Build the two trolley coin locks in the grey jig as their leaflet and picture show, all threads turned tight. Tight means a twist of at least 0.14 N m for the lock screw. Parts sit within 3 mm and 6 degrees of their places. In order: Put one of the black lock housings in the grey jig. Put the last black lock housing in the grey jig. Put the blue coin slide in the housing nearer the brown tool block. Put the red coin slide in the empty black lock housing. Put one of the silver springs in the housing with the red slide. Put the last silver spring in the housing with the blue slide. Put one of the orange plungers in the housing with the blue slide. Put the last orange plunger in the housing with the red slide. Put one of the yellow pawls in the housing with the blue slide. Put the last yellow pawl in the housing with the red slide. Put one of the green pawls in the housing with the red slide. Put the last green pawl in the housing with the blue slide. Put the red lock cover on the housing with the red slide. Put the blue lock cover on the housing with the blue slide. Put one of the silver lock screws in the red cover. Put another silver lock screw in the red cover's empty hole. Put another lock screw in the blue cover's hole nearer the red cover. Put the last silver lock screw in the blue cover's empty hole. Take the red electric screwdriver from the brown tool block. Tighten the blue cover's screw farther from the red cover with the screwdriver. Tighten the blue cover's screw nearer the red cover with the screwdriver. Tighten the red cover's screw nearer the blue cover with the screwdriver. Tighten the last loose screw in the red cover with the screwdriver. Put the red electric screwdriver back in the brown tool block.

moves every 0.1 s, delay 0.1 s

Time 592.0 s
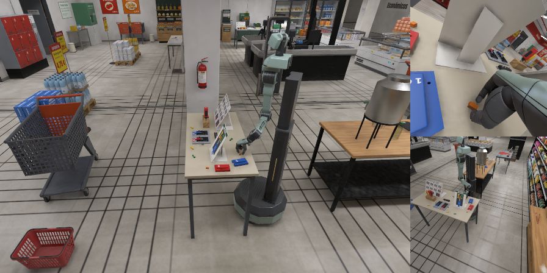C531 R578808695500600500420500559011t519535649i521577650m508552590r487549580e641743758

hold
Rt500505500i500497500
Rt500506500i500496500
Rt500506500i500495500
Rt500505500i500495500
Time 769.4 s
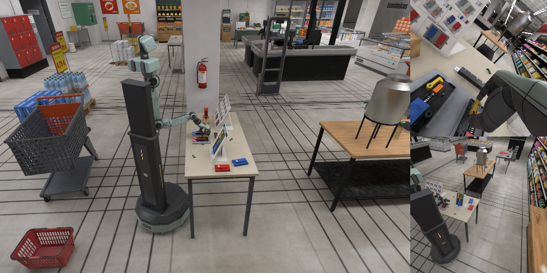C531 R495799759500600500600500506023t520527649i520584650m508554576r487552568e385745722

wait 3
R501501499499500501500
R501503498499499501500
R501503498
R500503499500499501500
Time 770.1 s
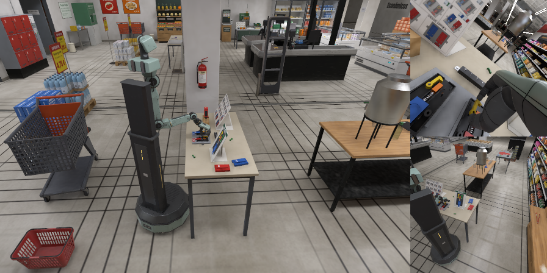C531 R496800758499600499600501507023t520527649i520584650m508554576r487552568e386745722

R500503500
R500504500
R500504500
R500504500
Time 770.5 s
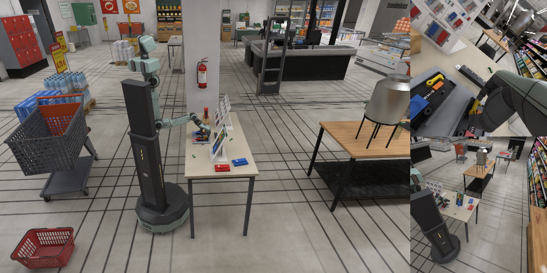C531 R496801758498600499600502508023t520527649i520584650m508554576r487552568e386745722

R500503500
R500503500
hold
R500502500
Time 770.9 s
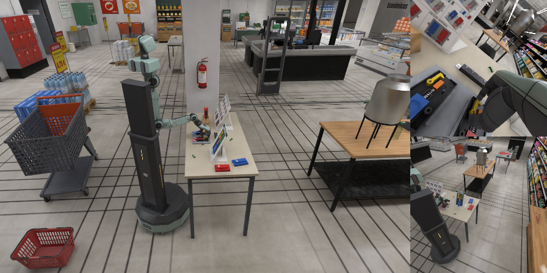C531 R496803758498600499600502508023t520527649i520584650m508554576r487552568e386745722

hold
hold
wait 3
Rt500504499i501496499
Rt500499500i500499500
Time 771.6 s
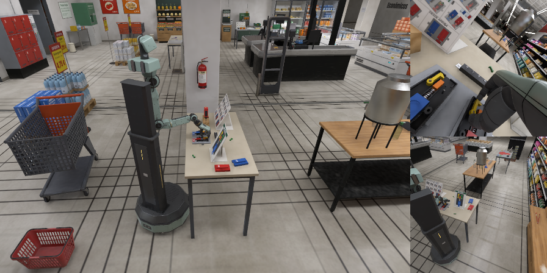C531 R496803758498600499600502508023t520527649i520584650m508554576r487552568e386745722

Ri500501500
hold
Rt500499500i500502500
Ri500502500
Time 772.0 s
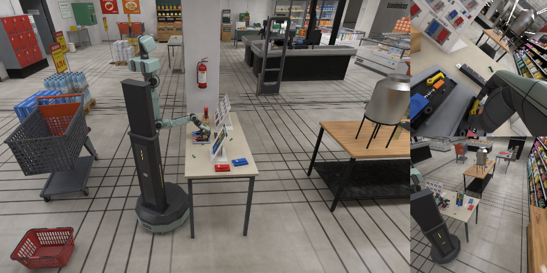C531 R496803758498600499600502508025t520525649i520585650m508554576r487552568e386745722

Rt500496500i500504500
Rt500497500i500505500
hold
Ri500501500
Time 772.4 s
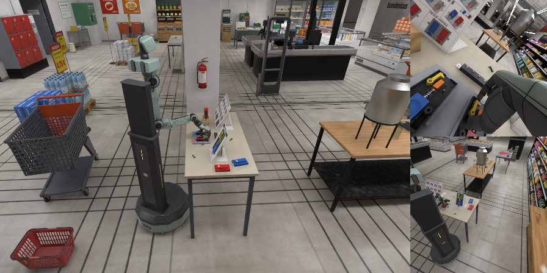C531 R496803758498600499600502508030t520522649i520589650m508554576r487552568e386745722

R500499500i500499500
R500497500
R500495500
R499494500m500499506r500498505
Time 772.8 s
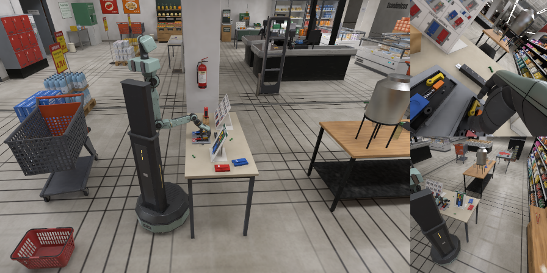C531 R496802758498600499600502508031t520522649i520589650m508554576r487552568e386745722

R500492500t500501500m500499507r500499506
R500489500m500500507r500499506
R501487500499499500500t500498500i500503500m500500507r500499506
R504486501498497500500m500499506r500498505
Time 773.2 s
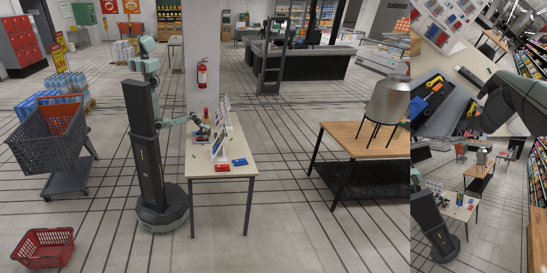C531 R496798758498600499600502508030t520522649i520589650m508554583r487551574e386745722

R511487501498495500500m500499505r500498504
R521488500497493499500
R531491500496491499500
R541496500495489499500r500500501
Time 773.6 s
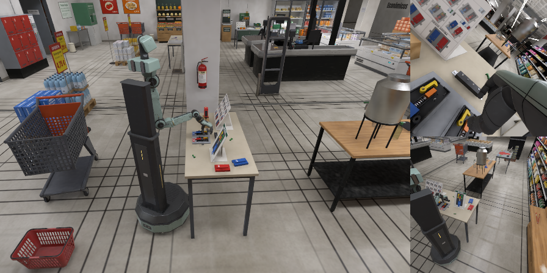C531 R504792758500600494598501519033t520520649i520592650m508552589r487548579e395745725

R547499500494487498500
R550499500494486498500
R551499499494485497500
R551499499495485496500
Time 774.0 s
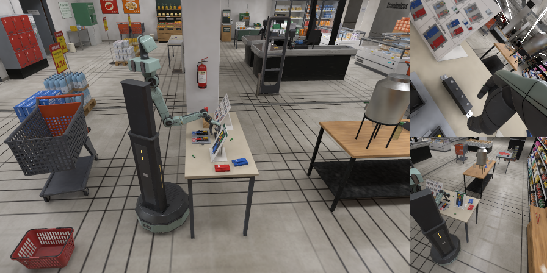C531 R527792758504599485592502539033t520520649i520592650m508552589r487548580e415741729

R549499500495486496500
R547499499495487496500
R542500499496488496500
R537501500497489496500
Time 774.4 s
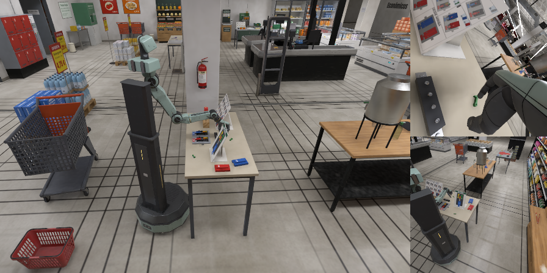C531 R545792757511597480583502555033t520520649i520592650m508552589r487548580e430735731

R532504500497491496500
R527508500498492496500
R519512500498493497500
R511514500499494497500
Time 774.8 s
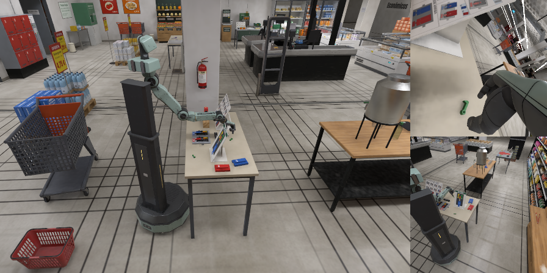C531 R559794757519596478575501566033t520520649i520592650m508552589r487548580e444726732

R504514500500496498500
R500511500
R499507500500500499500
hold
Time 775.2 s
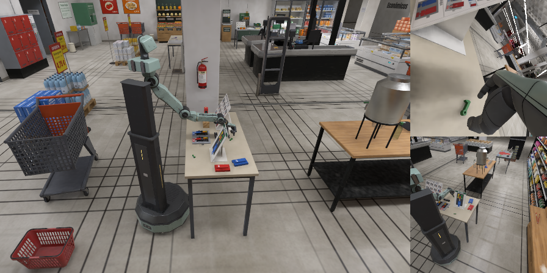C531 R561800757522595478572500570033t520520649i520592650m508552589r487548580e448723732

hold
hold
R500500500
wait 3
R500505501
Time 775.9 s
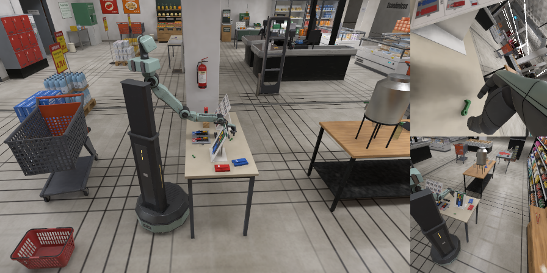C531 R561800757522595478572500570033t520520649i520592650m508552589r487548580e448723732

R499511502
R499514501
R500514500
R500511500
